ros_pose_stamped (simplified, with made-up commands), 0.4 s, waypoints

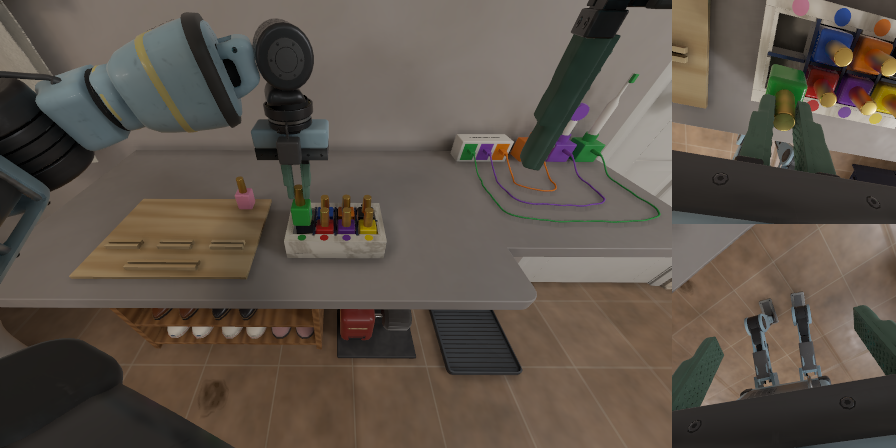R 423 -100 328, 0 0 -100, 0 -100 0, 110. L 551 232 143, 1 0 -100, 35 -94 0, 16. Base. Camera 220 30 405, 69 27 -67, 36 -93 0
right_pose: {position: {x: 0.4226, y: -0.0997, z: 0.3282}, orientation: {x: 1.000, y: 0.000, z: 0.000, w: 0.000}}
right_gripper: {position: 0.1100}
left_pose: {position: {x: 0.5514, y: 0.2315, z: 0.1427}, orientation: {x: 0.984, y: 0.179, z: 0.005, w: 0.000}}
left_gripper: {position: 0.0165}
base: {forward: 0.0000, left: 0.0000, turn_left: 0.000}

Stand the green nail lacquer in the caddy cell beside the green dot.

right_pose: {position: {x: 0.4225, y: -0.0993, z: 0.3285}, orientation: {x: 1.000, y: 0.000, z: 0.000, w: 0.000}}
left_pose: {position: {x: 0.5514, y: 0.2315, z: 0.1367}, orientation: {x: 0.984, y: 0.179, z: 0.005, w: 0.001}}
left_gripper: {position: 0.0000}
base: {forward: -0.0004, left: 0.0000, turn_left: 0.000}
